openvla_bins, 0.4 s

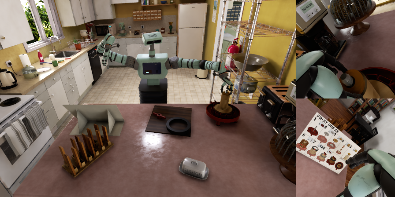R -343 -308 1496, 5 87 50, -38 48 -79, 81, tips 13 -10 103, 18 89 104, 3 90 105. L 587 -46 1313, -12 94 33, -74 -30 61, 32, tips 13 -9 105, 13 -71 105, 5 -38 53. Base. Camera 879, -5 -87 -50

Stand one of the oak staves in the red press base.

128 128 128 128 128 128 255 128 128 128 128 128 128 128 128 128 128 128 128 128 128 128 123 128 130 128 128 125 128 128 129 134 128 128 128
